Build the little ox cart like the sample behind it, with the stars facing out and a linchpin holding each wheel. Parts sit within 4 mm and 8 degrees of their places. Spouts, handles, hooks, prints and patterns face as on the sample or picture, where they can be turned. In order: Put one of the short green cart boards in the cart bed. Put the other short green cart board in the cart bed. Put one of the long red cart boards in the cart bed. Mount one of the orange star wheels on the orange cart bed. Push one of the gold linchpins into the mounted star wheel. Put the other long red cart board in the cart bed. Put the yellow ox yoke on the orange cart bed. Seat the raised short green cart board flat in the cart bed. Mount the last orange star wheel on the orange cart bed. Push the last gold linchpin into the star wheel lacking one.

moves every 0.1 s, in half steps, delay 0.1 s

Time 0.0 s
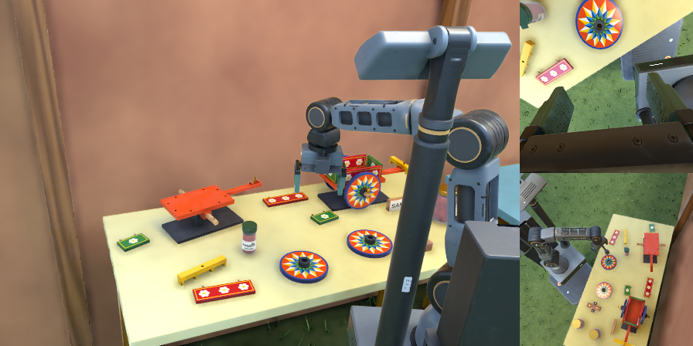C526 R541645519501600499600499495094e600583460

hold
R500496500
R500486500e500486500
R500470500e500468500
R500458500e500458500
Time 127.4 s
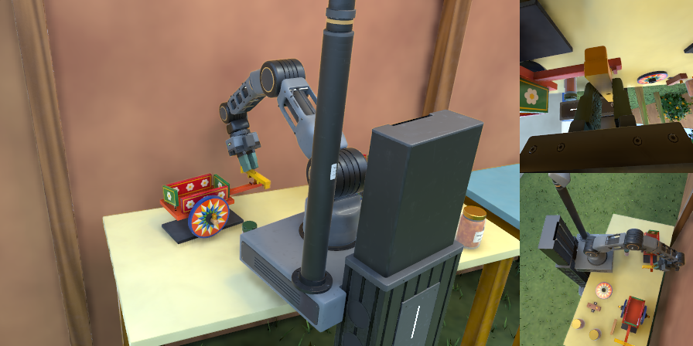C526 R500676611533582452582500557018e517588572

R500510500
R500510500
R500508500
R500508500
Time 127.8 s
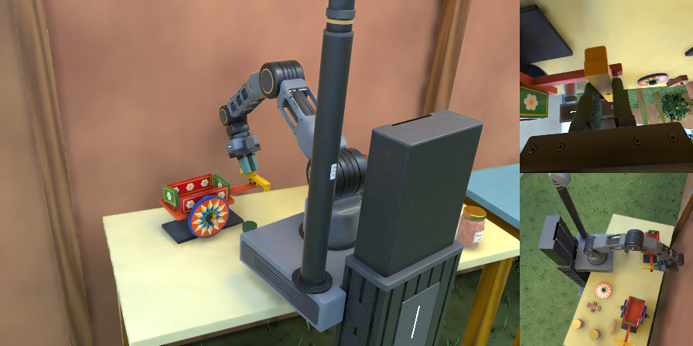C526 R500678611533582453582500557018e517589573

R500510500
R500510500
R500510500
R500510500
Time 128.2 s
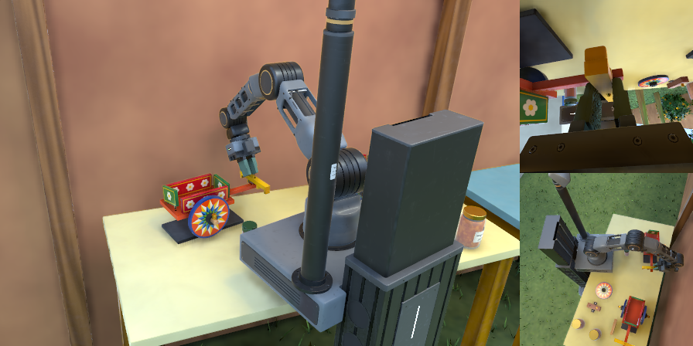C526 R500680611533582452582500557018e516590573

R500508500
R500504500
hold
hold
R500502500500500500511
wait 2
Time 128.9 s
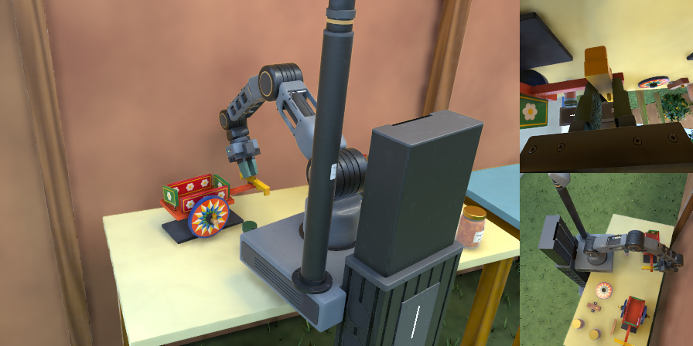C526 R500682610533582452582500557018e516591574

hold
hold
hold
hold
hold
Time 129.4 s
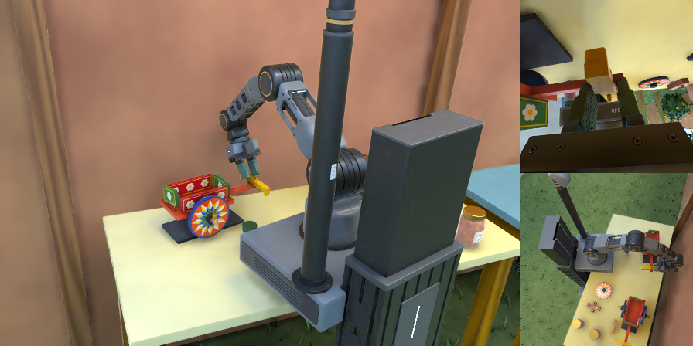C526 R500682610533582452582500557029e516591574

hold
R499494502
R497486503
R491474501
R481462494504500501531
R461450478507502505500
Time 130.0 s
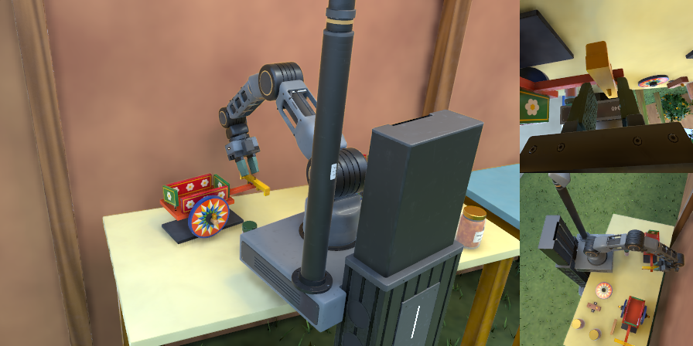C526 R499679611533582452582500557029e516590573

R442446457508502507500
R424454442510500508500
R413462433511500511500
R408470429511502511500
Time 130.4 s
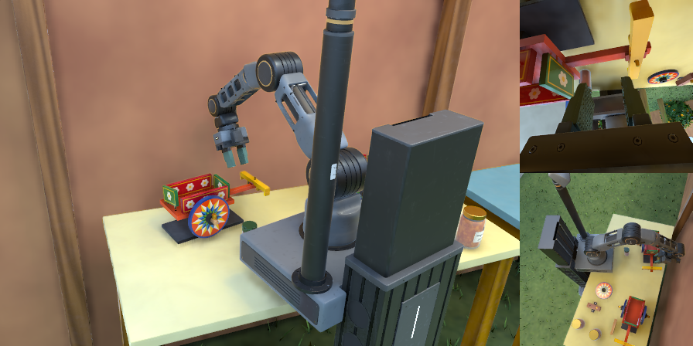C526 R487668603529586458582500557042e514581564

R407476426511502511500
R405482426511500511500
R405486426511500511500
R405492426511502511500
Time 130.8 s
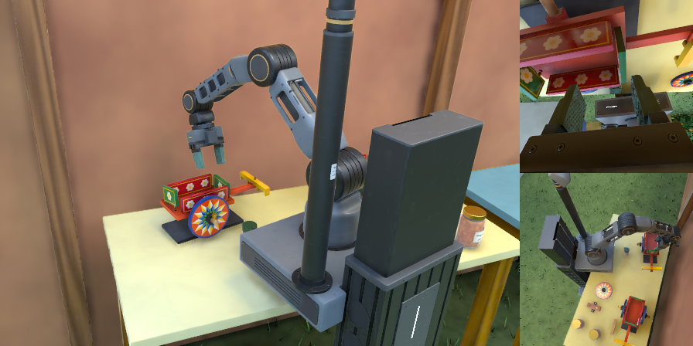C526 R467663587522591466583502556060e508575553

R407500426511502511500
R410512430511502511500
R419522438509500510500
R440524455508500507500
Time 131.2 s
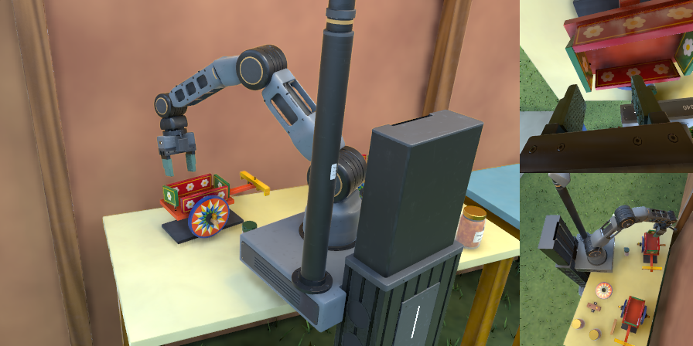C526 R446663571515595474583503556060e502575544

R465522475506502507500
R485514490
hold
hold
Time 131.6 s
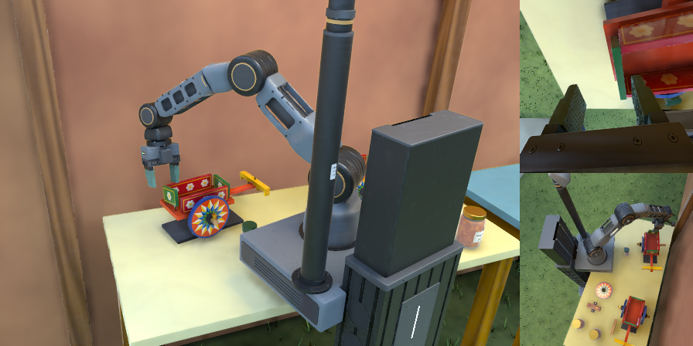C526 R437667565510597478583504555060e497577541

hold
R507502505500498500500
R514506508500498500470
R520510508
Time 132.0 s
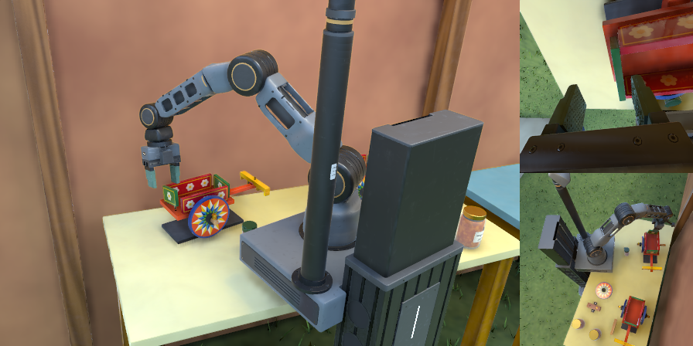C526 R438668565510597478583504556060e498577541

R520514508501498498500
R516520504
R509524499500500500500
R505522498
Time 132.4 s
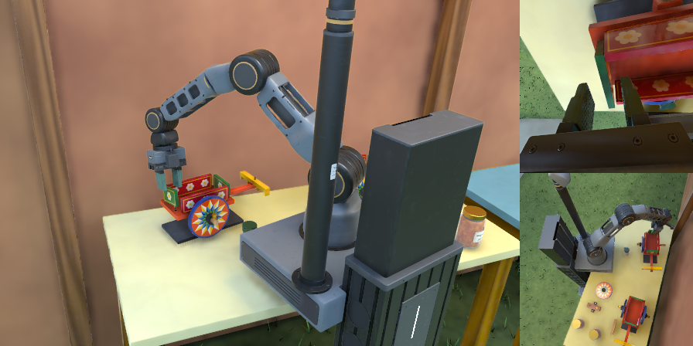C526 R442671566511597478582503557032e498577542

R503516497500500500470
R501510498
R499506497
hold
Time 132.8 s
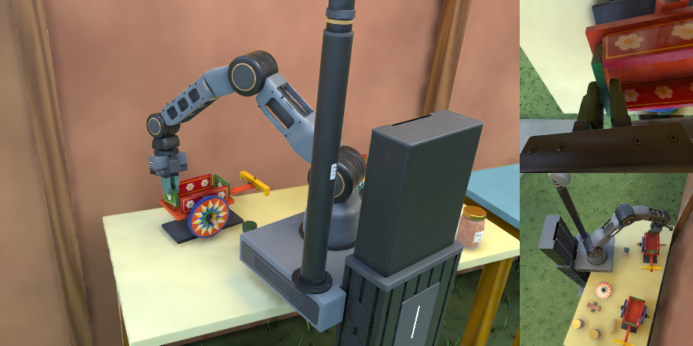C526 R443674566511597478582503557010e498578542

R501502498
hold
hold
R501502498502500501500
R503504499507500503500
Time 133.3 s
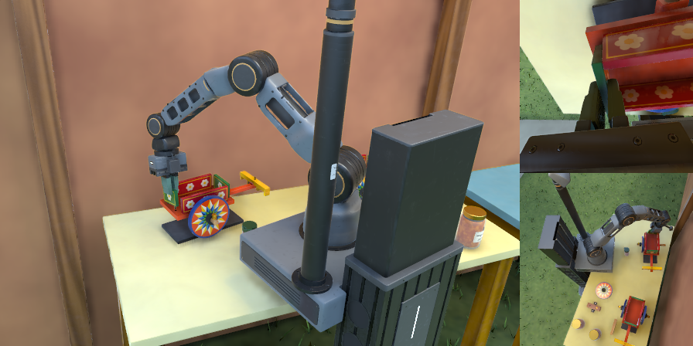C526 R443674565511597479582503557008e498578542

R503504499510500506500
R503504499510500506500
R501506498511500504500
R501506496513500505500
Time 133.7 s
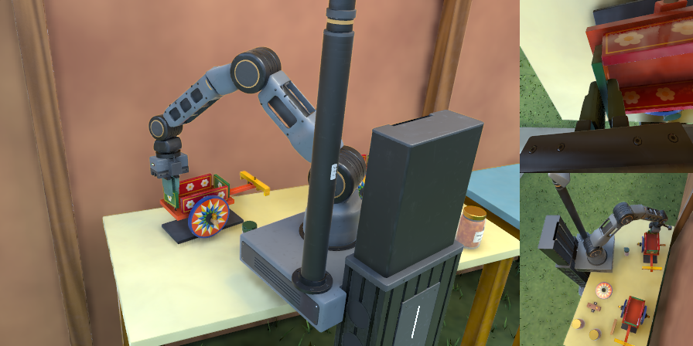C526 R443675565507599486582503557008e499575540

R501508496512500507500
R501508498510500506500
R501508498511500504500
R501508498511500504500
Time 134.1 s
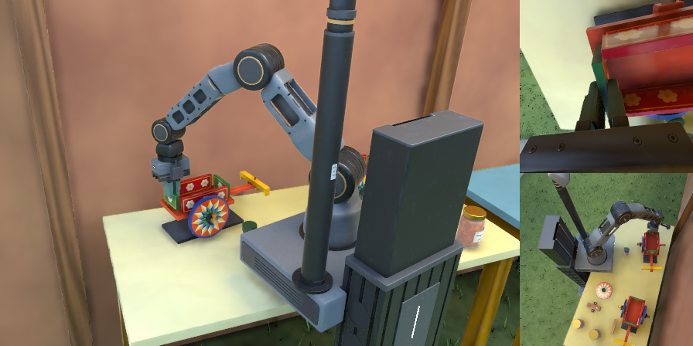C526 R444676564502600495582501557008e501573538

R500510500509500506500
R499512502
hold
R499502502
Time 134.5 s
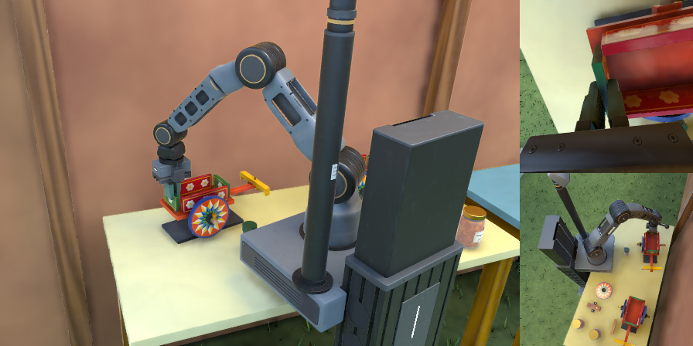C526 R444676563500600499582501557008e502571536

hold
hold
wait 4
R497504503
R497508503
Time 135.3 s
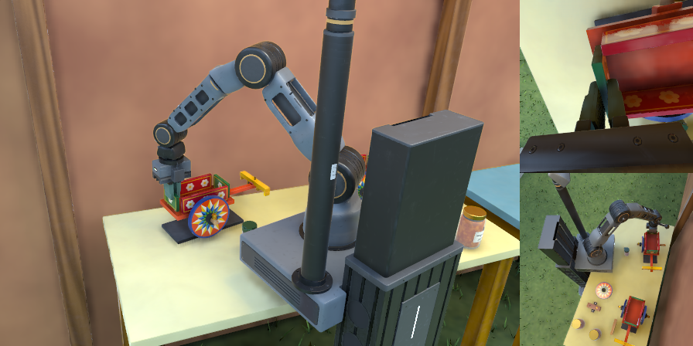C526 R444676563500600499582501557008e502571536

R499512504
R499516504
R499520504
R499524504
hold
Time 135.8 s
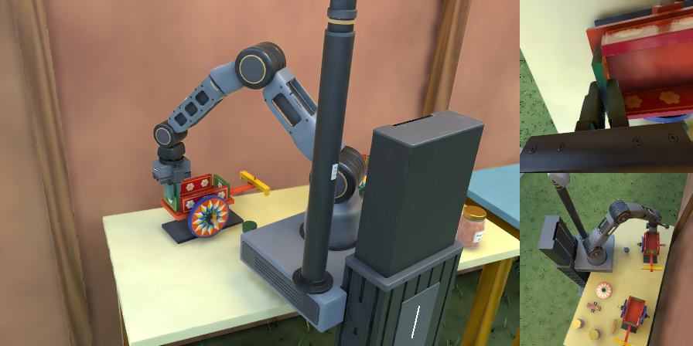C526 R444677563500600499582501557008e501571536

hold
hold
R499514504
R499510504
R499506504
R497502503503502499510
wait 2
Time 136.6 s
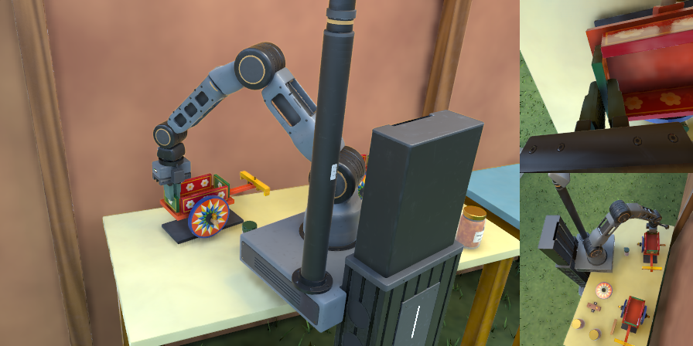C526 R444677563500600500582500557008e501572536

hold
hold
hold
R502494501
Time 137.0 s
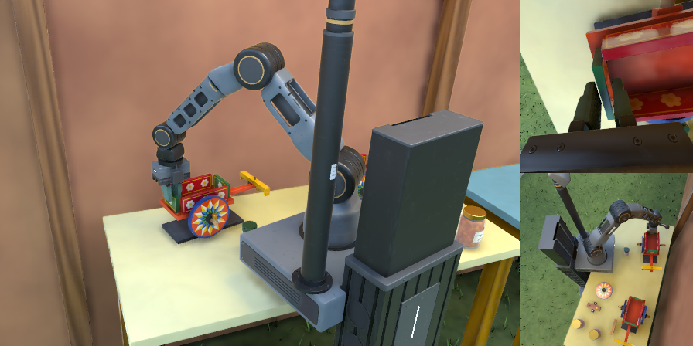C526 R443677564500600500583500556018e501572536

R502486501
R502474501
R506464502498500499500
R522456511493502497500
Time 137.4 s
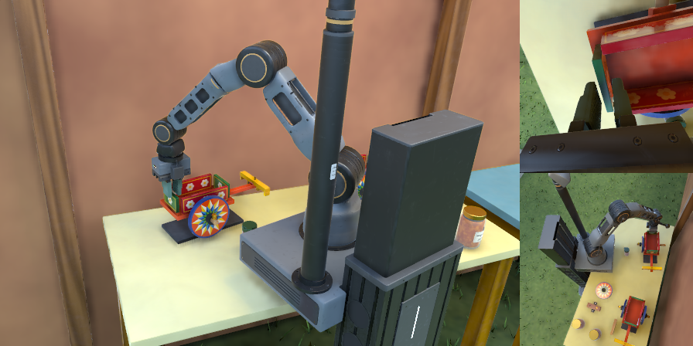C526 R444673564500600500583500556018e503570535

R542452523489506496534
R567460542485508494500
R588472554481508493500
R601486560480508490500
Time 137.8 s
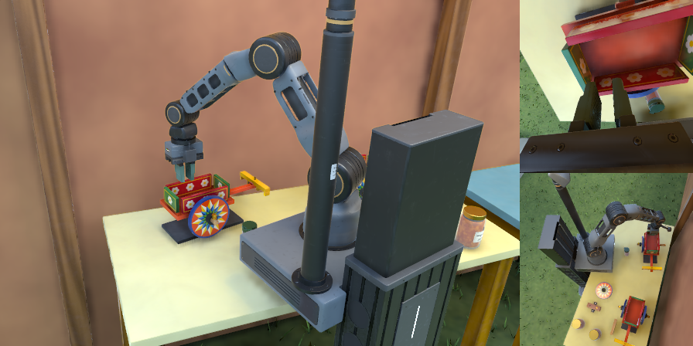C526 R455664570503600491585502552021e510566537

R606498557482508491500
R609504550484508491500
R613508545484508491500
R616510538484508491500
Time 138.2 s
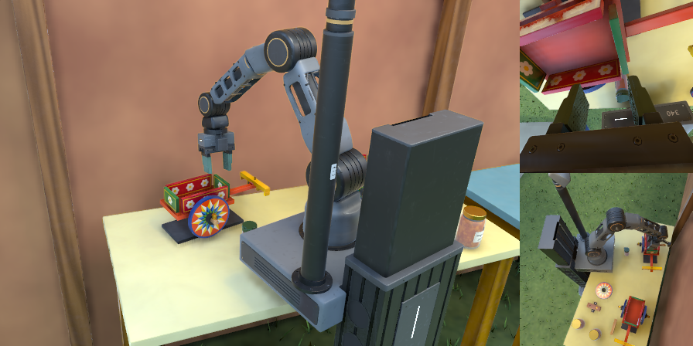C526 R478663582508597477588504547052e519563543

R619512530482506491500
R622514523483506489500
R623516516485508490500
R623516506484508491500
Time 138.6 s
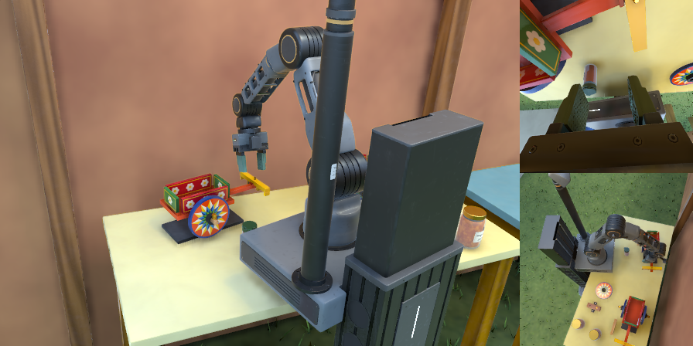C526 R504666588512593464591504541052e528563550

R624516497482508491500
R622518490483508489500
R621520483483506489500
R621520473482506491500
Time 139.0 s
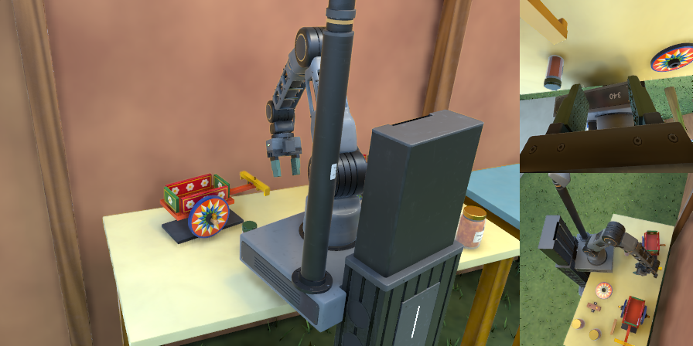C526 R530669586514586452594504534052e537563554

R618520467482508491500
R615522460483508489500
R614524453483508489500
R609526447484506491500
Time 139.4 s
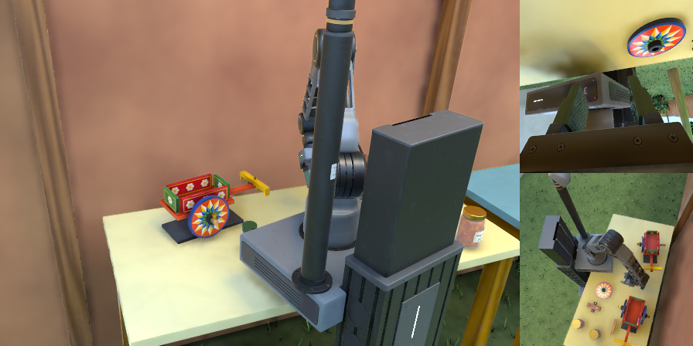C526 R555673578516578440596503528052e547565559

R605532443486506492500
R599542440490504494500
R593552440493502495500
R581562442
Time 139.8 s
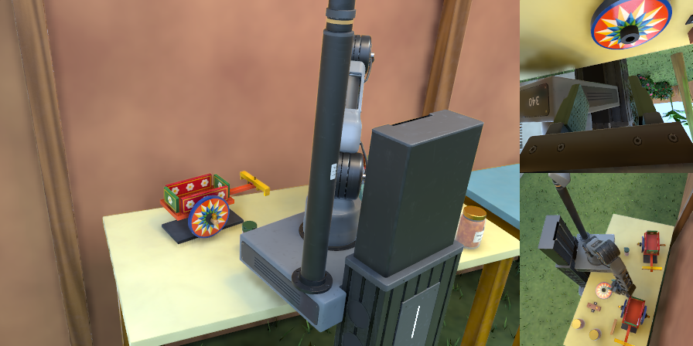C526 R577681565515571432597501523052e559568562

R566568447
R546558460
R525542475
R511522489
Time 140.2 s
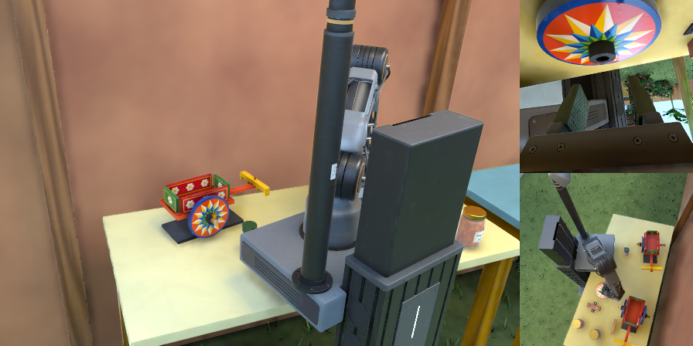C526 R589693555515571431597501523052e571576567

hold
hold
R500500500
R500502500
R499508497
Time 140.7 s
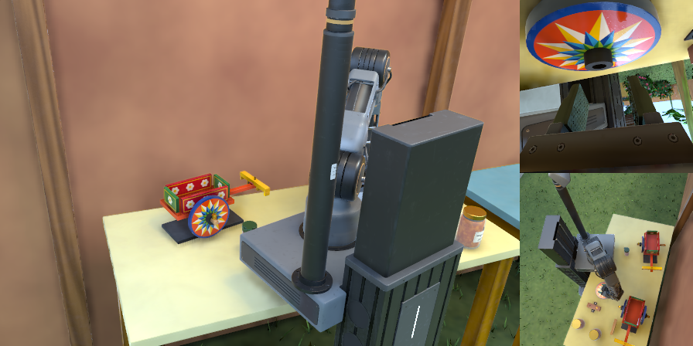C526 R590695554516571431597501523052e573578568

R497514497498498499500
R496520499
R496524499
R498522499
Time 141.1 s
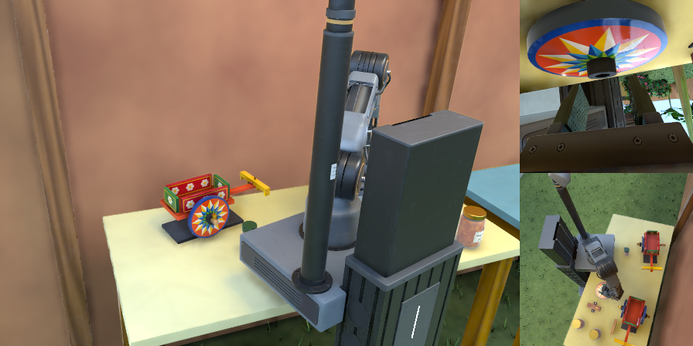C526 R590699554517570431597500524052e573580570

R500516500500500500460
R500510500500500500460
R500506500500500500460
hold
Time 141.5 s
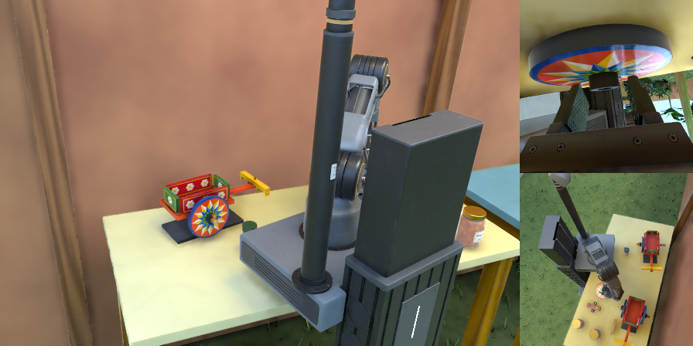C526 R590702554517570431597500524052e574583573

hold
R500500500500500500460
R500500500500500500466
hold
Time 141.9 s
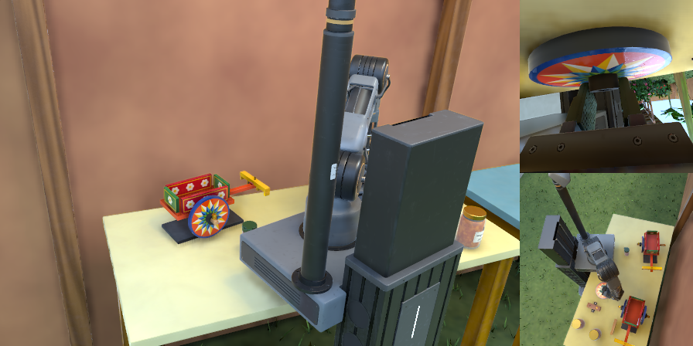C526 R590702554517570431597500524031e574584573

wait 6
R497492501501500498500
R494484504500500494500
R483474510498498484500
R468464520496498473500
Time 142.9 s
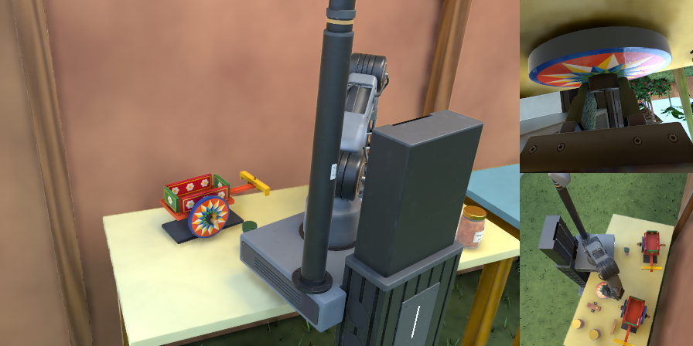C526 R589700554520569431597497524031e573582572

R457462528497504458500
R453464533501512449500
R454470535502520447500
R455476532504528448500
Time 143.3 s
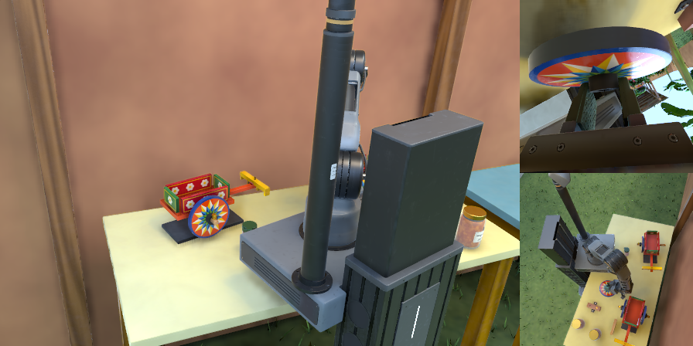C526 R580692561538559429592465520031e559580574

R458484529505532448500
R462490526505534450500
R464492526507536451500
R464494526507536449500
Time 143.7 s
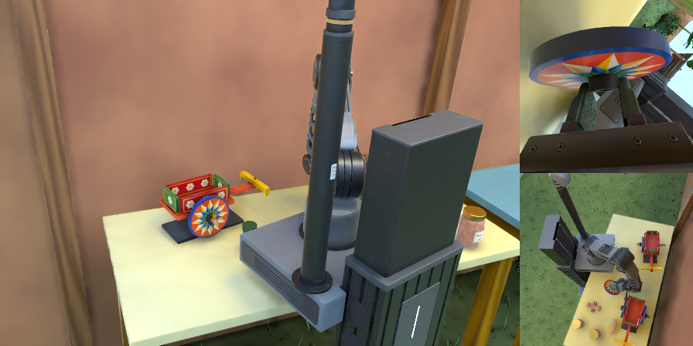C526 R571688567540546421574432498031e550585578

R463496524505536448500
R461498523503534449500
R460498525503534449500
R457500526504534448500
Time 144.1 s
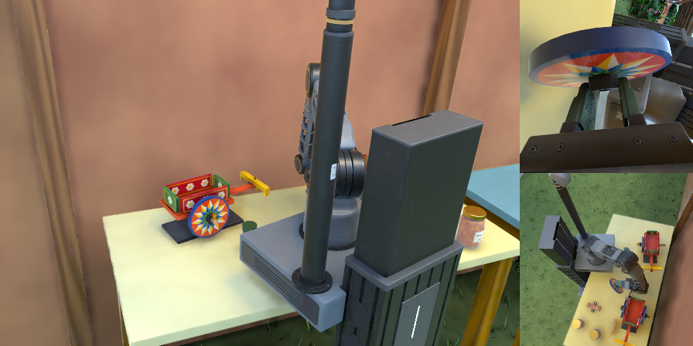C526 R562687573534534412539410480031e547592583

R455504527504532448500
R451506530504530448500
R444508538511526451500
R440512543518520455500
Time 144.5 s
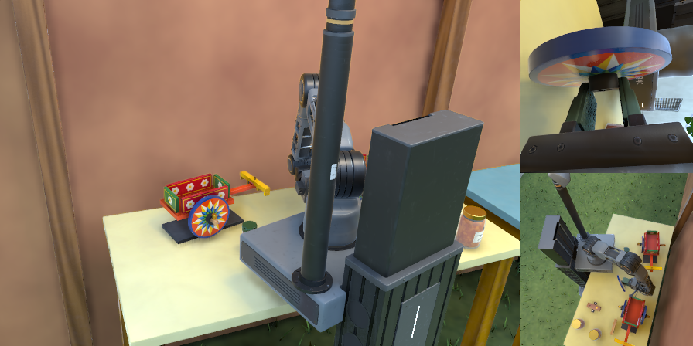C526 R552688580524525406496404473031e543600586

R445514541520510467500
R457516532521502480500
R475516520517500490500
R490512509509500495500
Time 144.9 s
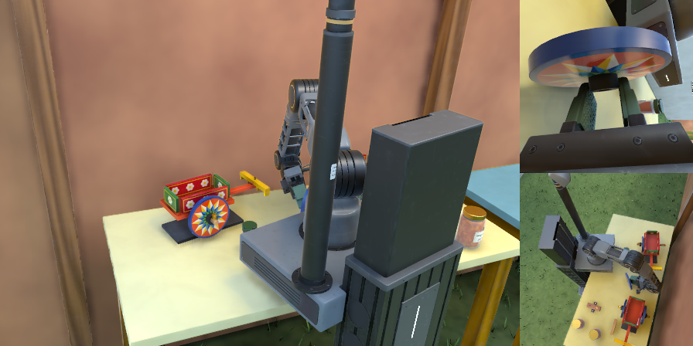C526 R541692588525533409474412461031e537604587

hold
hold
hold
R502502501
R502504501
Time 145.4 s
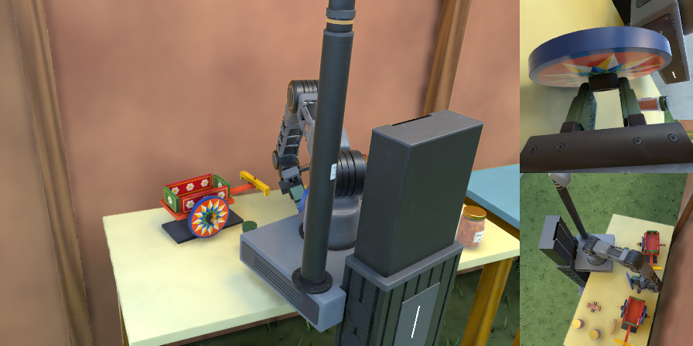C526 R541693588525535410472413459031e536605587

R502506501
R500506500
R500508500
R500508500
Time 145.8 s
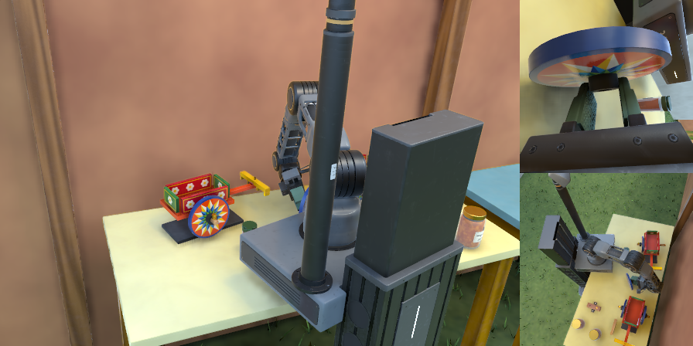C526 R541694589525535410472413459031e536606587

R500500500
hold
hold
hold
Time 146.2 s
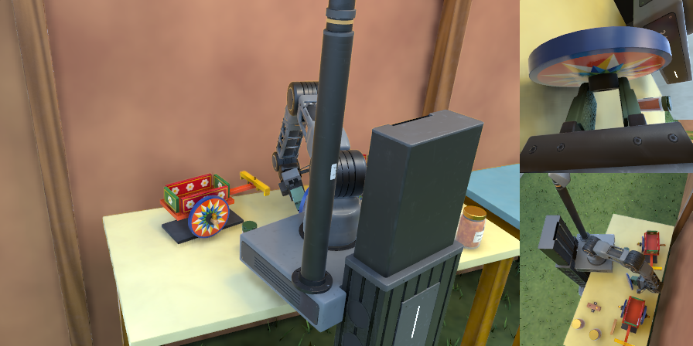C526 R541694589525535410472413459031e536607588

hold
hold
R500500500502500501513
hold
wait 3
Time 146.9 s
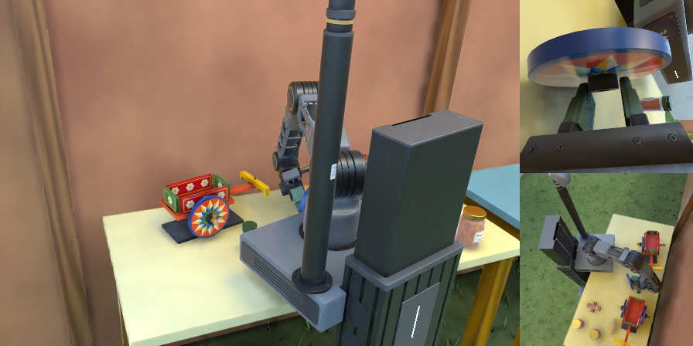C526 R541694588525535410473413458039e536606587

hold
hold
hold
R497498503
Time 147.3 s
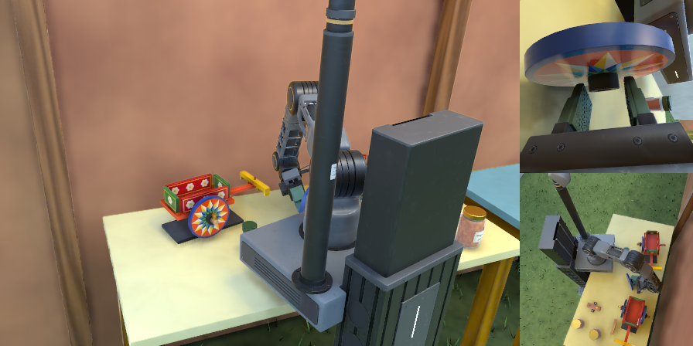C526 R541694589525535410473413458044e536606587

R492498510
R488494519
R484488528
R483474543502498505500
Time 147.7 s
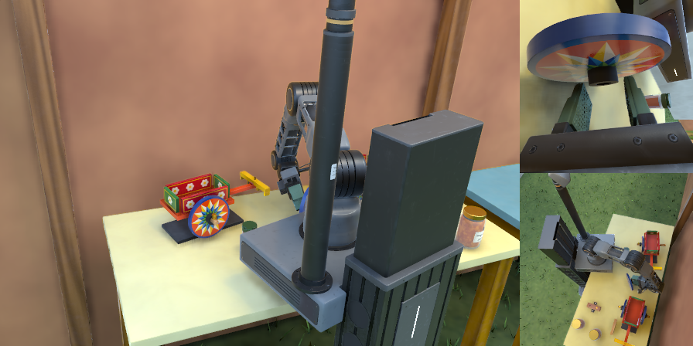C526 R539694591525535410473413458044e535607587

R486462551505494509530
R494454547510486517500
R502450539518480526500
R509450527523476535500
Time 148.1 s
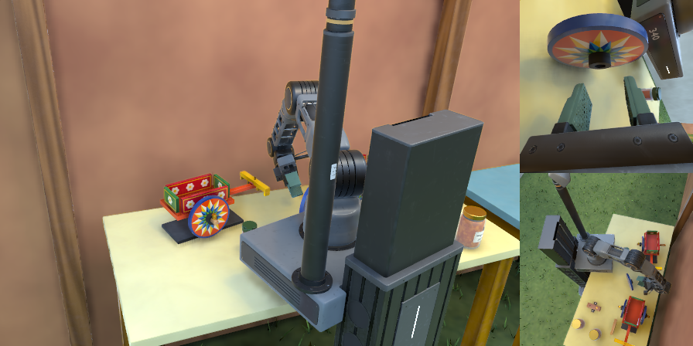C526 R537686601527541413481414453044e534605587

R513454516525472540500
R517456507527472541500
R517456500527472541500
R519458495527470541500
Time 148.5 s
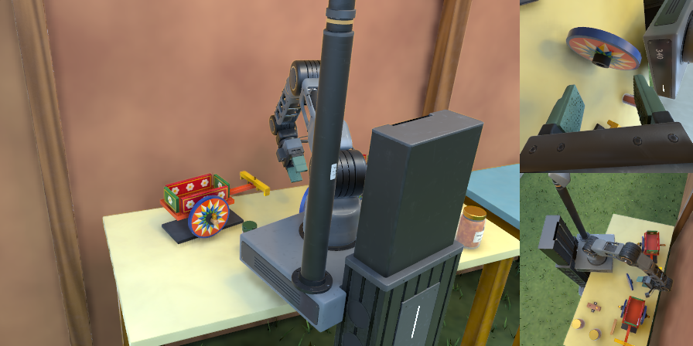C526 R539676605527564428516424437069e537587579

R519460490527470541500
R519466486527472541500
R518474481526472543500
R516488476526472543500
